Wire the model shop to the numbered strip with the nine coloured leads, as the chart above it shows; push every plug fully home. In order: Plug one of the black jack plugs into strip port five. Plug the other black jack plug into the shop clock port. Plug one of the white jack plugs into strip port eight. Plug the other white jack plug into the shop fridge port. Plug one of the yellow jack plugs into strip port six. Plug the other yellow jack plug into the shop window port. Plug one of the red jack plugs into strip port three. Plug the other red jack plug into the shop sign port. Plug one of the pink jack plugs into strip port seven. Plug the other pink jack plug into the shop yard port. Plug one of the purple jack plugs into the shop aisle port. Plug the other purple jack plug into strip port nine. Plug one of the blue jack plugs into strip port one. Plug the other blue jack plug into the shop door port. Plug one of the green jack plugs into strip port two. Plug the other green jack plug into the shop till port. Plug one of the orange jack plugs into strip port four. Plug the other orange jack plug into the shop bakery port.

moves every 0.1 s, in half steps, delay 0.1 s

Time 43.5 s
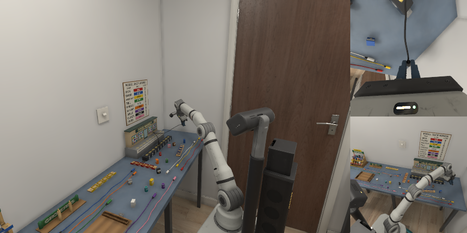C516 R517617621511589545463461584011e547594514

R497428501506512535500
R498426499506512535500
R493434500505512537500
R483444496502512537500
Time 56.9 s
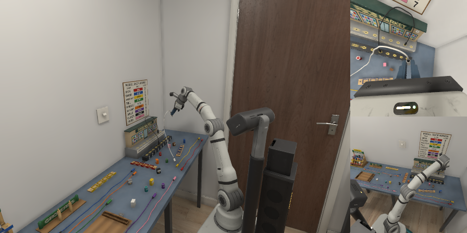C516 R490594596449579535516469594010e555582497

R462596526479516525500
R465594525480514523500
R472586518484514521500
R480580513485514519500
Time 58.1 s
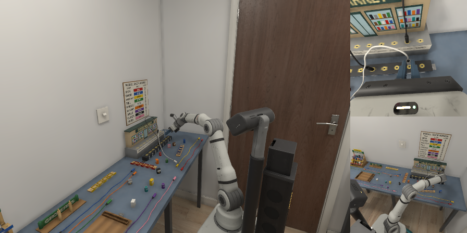C516 R479635603434569528539500592010e555584501

hold
hold
hold
R500500500
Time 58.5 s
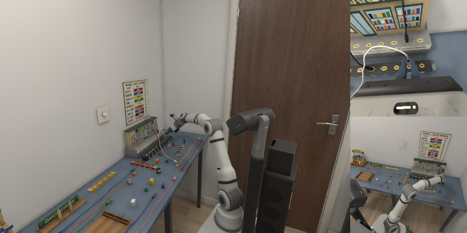C516 R479635603434569528539500592010e555584501

R500508500
R501514498
R501518498
R500520500
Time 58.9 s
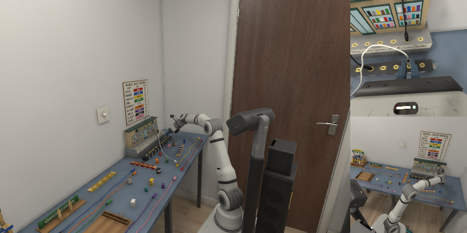C516 R479637603434569528539500592010e555584501

R499524502499500497500
R499532502498500496500
R499540502495500492500
R498548503
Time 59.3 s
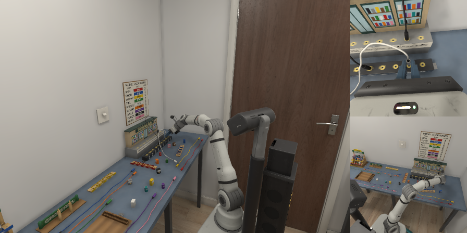C516 R480639603433569529539499592012e555584501

R496544502
R497522501
R499512502498500496500
R500504500498500499500
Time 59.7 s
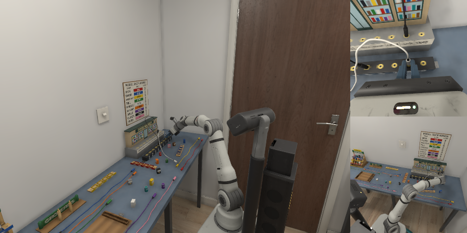C516 R479642603434569529539499592011e554584502

R500502500
hold
hold
R500500500500500500500
R500500500500500500510
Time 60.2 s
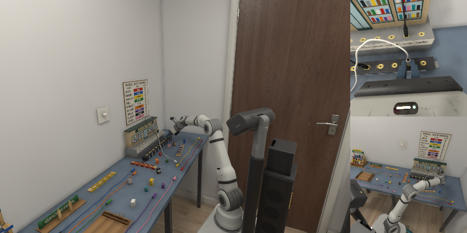C516 R479642603434570528539500592011e554584501

R500500500500500500509
hold
hold
hold
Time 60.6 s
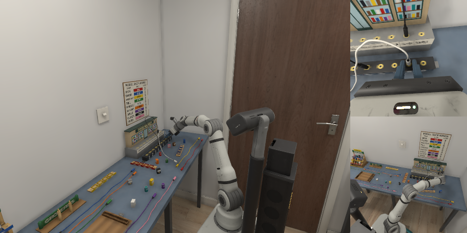C516 R479642603434569528539500592020e554584501

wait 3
R500492500
R502488501500500500481
R500490500
hold
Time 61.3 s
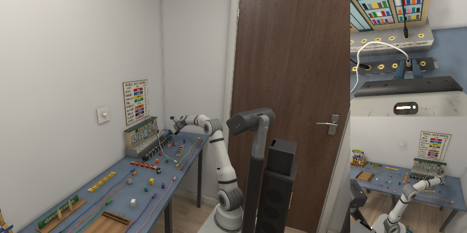C516 R480640603434569528539500592012e555584501

R500500500
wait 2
R500510500499500497500
R499520502
R499530502498500496500
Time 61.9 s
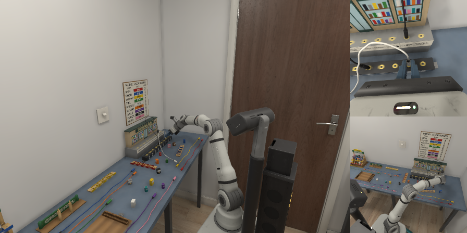C516 R479640603434570529539500592011e554584501

R499538502496500495500
R496536502
R498522503
R499510502498500496500
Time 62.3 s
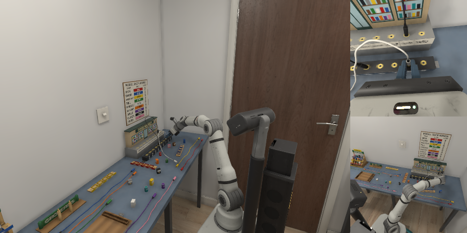C516 R479642603434570529539500592011e554584502

R499498502500500500500
R499496502
hold
hold
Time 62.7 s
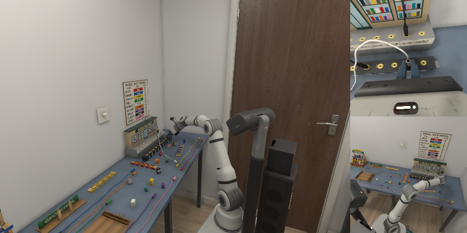C516 R479642603434570528539500592011e554585502

R501496503502500501511
hold
hold
hold
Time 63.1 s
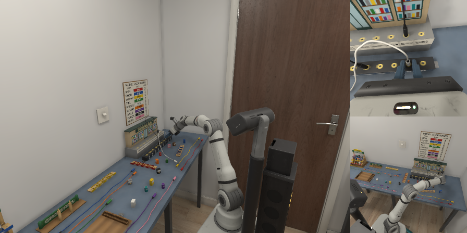C516 R479642603434570528539500592022e554584502

hold
hold
R509488494
R521478490
R533464486497502498500
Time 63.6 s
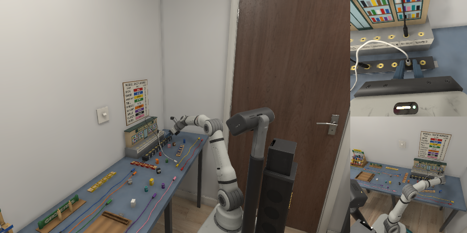C516 R482639602434570529539499592022e556583500

R539460484494502494500
R543450480491504487500
R545446479487508482500
R538450470482510479500
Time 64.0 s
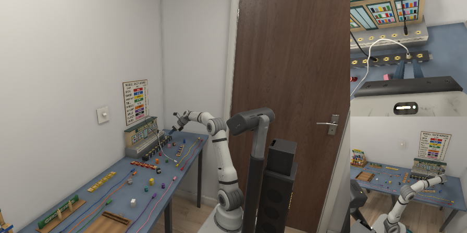C516 R490629598441576526543502590022e559581495

R533462459478510474500
R525478450478512472500
R517492437478512472500
R510506425478512472500
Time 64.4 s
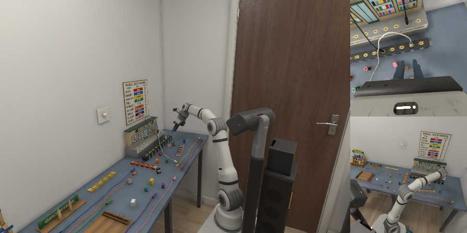C516 R496624587459589518551507586022e558579492

R507516419476512470500
R504518417476512470500
R503518414476510470500
R503520414478510472500
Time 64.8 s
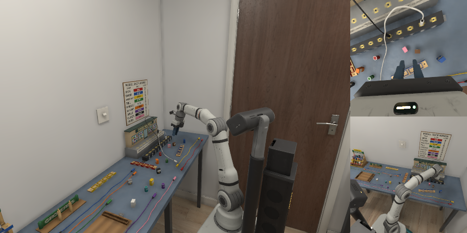C516 R497627570480598505560509579022e556578487

R502520416477512473500
R504518417475512472500
R504518417476510470500
R503518414478510472500
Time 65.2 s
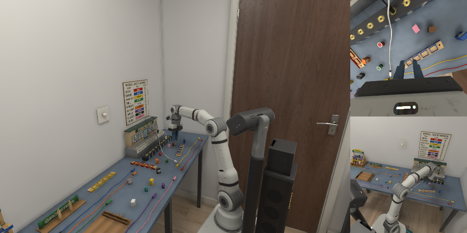C516 R498630554497600491568509573022e555578484

R503518414477512473500
R505518415475512472500
R504518417475512472500
R501516420477510473500
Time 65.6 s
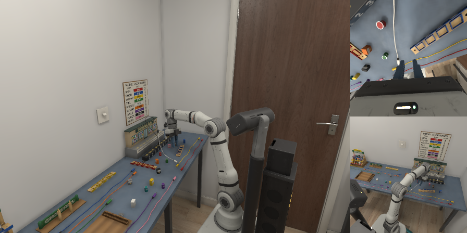C516 R499635534518594472576504565022e551577481

R502514427480510475500
R501514439482508479500
R501510453485506486500
R502504475493504493500
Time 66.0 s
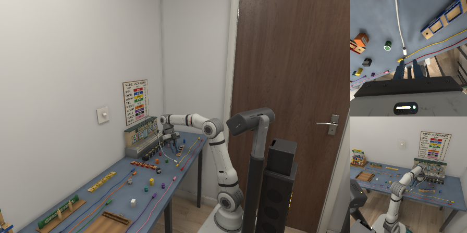C516 R499637520530586460580500560022e549578480

R501500491
hold
hold
hold
R498512499495508497500
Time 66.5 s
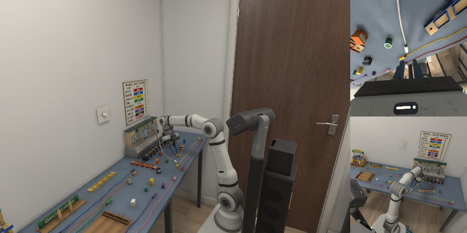C516 R499637519530586459581500559022e549578480

R497526498490516494500
R494538498487522491500
R492542497484524492500
R494544498487520494500
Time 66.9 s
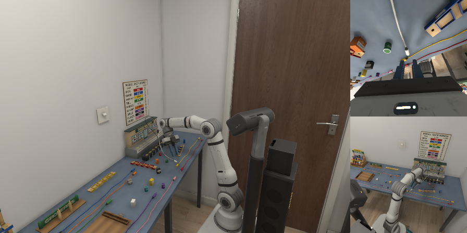C516 R498643519528581449587500548022e546580485

R498540499493512496500
R499530497498506499500
R500522500
R500512500
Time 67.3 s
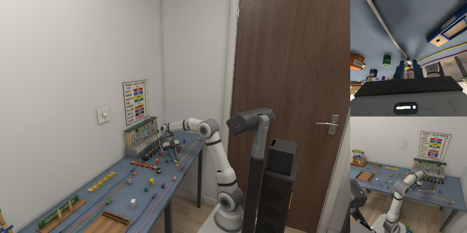C516 R498651518526578442591500541022e545581487

hold
R500506500500500500478
hold
hold
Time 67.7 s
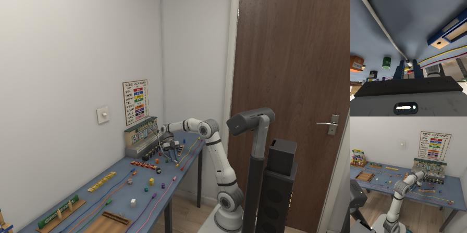C516 R498651518526577442591500541016e545581487

R500506500
hold
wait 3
R500490500503498502500
R501472503507496504500
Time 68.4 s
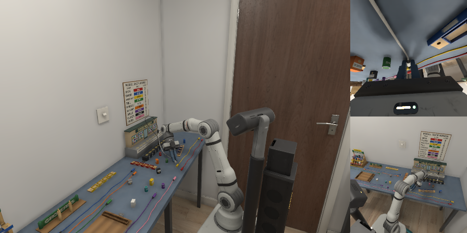C516 R498651519526578443591500541011e545581487

R503446507511494509500
R504430512514494516500
R506418516518490521500
R507410519523488524500
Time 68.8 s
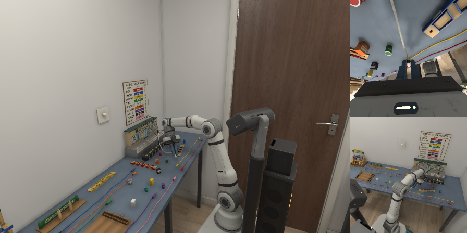C516 R498637521519586452588506546011e551578481

R506406520524488525500
R505404522526486526500
R498410525526486526500
R490416527526486526500
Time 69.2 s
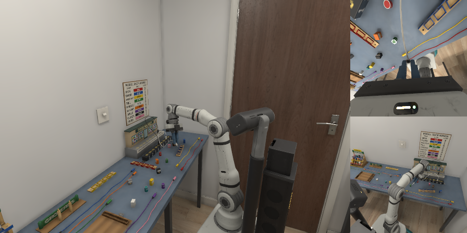C516 R499617526506596471581512557011e558575475

R474428533524488525500
R457440537524488525500
R439454544526486526500
R425464547526486526500
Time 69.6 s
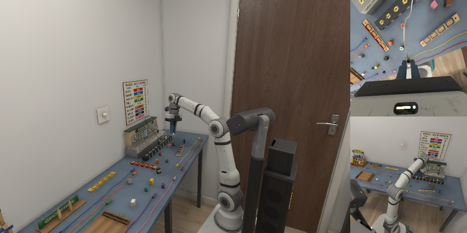C516 R490603534489599489573515567011e557575476

R418474550526488526500
R418484550525488528500
R422496552527486529500
R426508557527486529500
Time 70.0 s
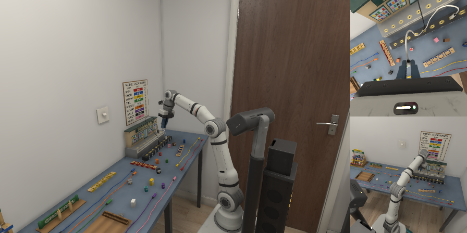C516 R473599545470595506562515577011e551577480

R433522564527488529500
R443532570525488528500
R450536577526488526500
R457536582528488527500
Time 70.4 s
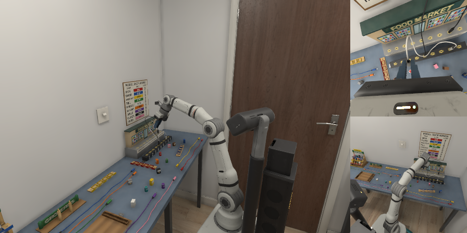C516 R462604558453587517553512584011e551578481

R461538582527488529500
R465542577525488528500
R466548564521488523500
R471550548519492519500
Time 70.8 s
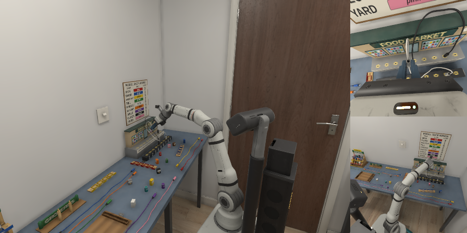C516 R452613576434570527542504591011e549580487

R479550529515494514500
R487548513509496508500
R494540506
R498530503501500503500
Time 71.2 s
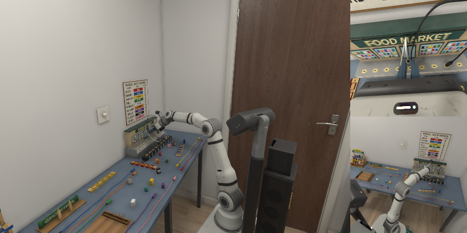C516 R449622580429563530539500592011e549580489

R500516500
hold
hold
R500500500
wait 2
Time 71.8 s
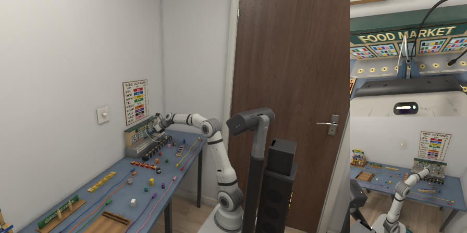C516 R449625580428563530539500592011e549580489

R500506500
R499514502
R499520502
R500520500
R500524500499500497500
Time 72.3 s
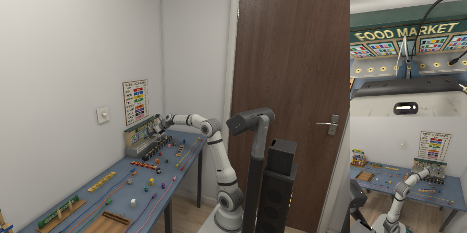C516 R449628580428563530539500592011e548581489

R500526500498500496500
R499532502
R499532502499500494500
R499530502497500493500
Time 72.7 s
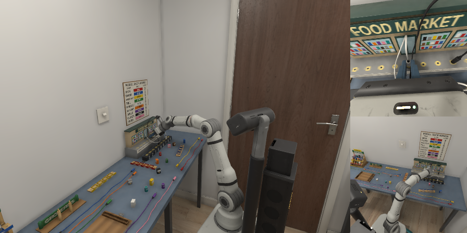C516 R449631580428563530539500592011e548581490

R499520502
R499510502497500498500
R500502500498500499500
R500500500
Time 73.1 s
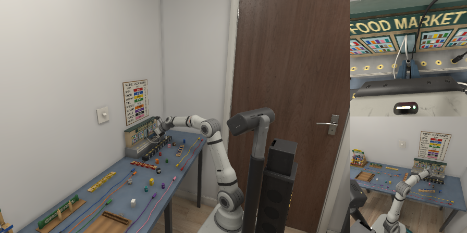C516 R449632580429563530539500592011e548581490

hold
R500500500500500500500
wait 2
R502500501500500500511
hold
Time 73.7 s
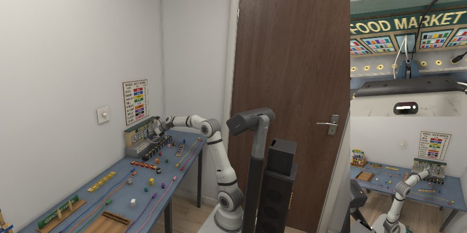C516 R449632580429563530539500592011e548581490

hold
hold
hold
hold
R510490495
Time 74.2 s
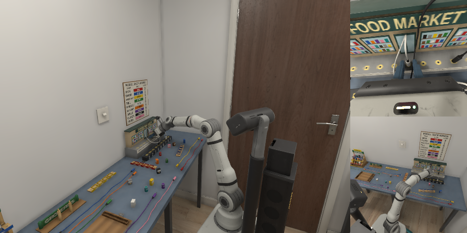C516 R449632580429563530539500592022e548581490

R524478489
R536466485496502500500
R539462484492506497504
R540460483487510494500
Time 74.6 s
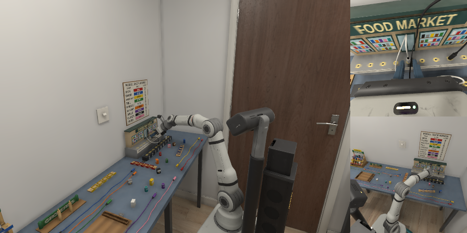C516 R454627578429564530540502591022e552578485

R540458483481514493500
R539458484475518491500
R534462484470522491500
R532472480469522489500
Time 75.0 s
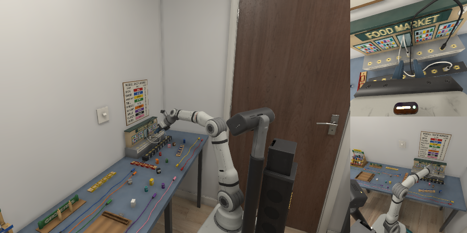C516 R463618574436572527551513585026e555577483

R531482475469522489500
R531496467470522491500
R529506462470522491500
R530512457469522489500
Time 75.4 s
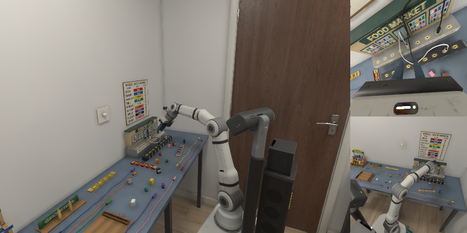C516 R469615568445581520566527571026e556576481

R528518456469522489500
R529520455469520489500
R529518455470520491500
R529516455470522491500
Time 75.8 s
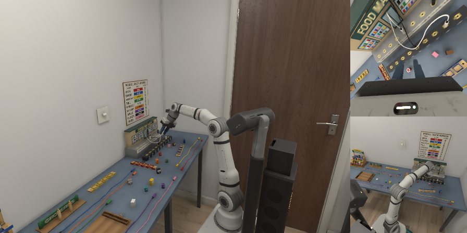C516 R475619559454588508578536552026e558575478

R528518456469522489500
R528518456469522489500
R528518456469522489500
R529516455470522491500
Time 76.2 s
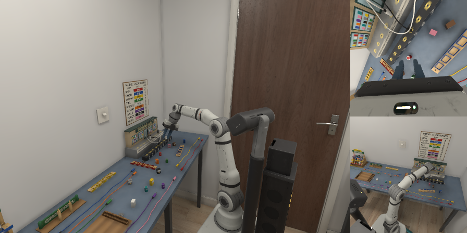C516 R481623549461592495587539529026e560575476

R528518456470520491500
R529516455469520489500
R529516455469522489500
R528518453469522489500
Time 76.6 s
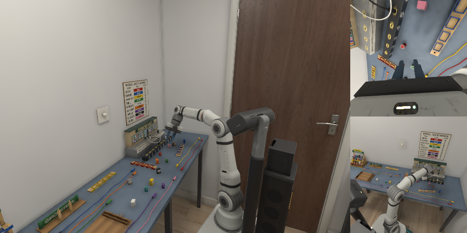C516 R488626539466592480593536505026e562574474

R529518455470522491500
R528518456470522491500
R528514456470520491500
R526516455469520489500
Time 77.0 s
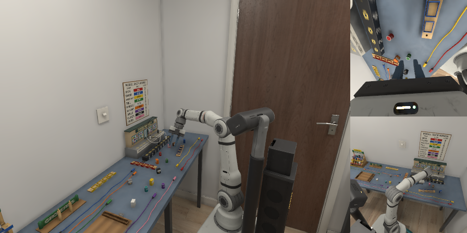C516 R494630529467588466594528482026e565573471

R528518456469522489500
R528516456469522489500
R528516456470522491500
R527516458470520491500
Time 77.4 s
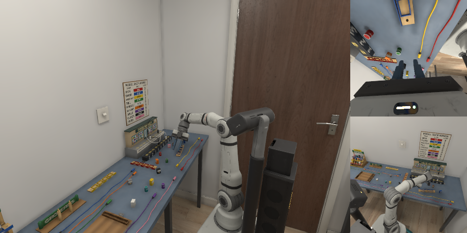C516 R500634520467581452591515462026e567573468

R525514461472518492500
R519510467478516493500
R515508476484512495500
R509504487491506496500
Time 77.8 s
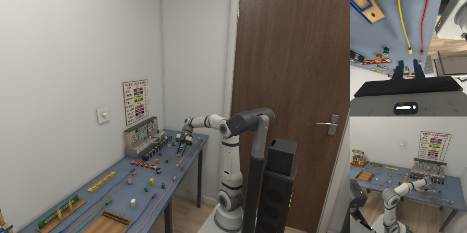C516 R504637512463573442586502448026e569572465

hold
hold
hold
hold
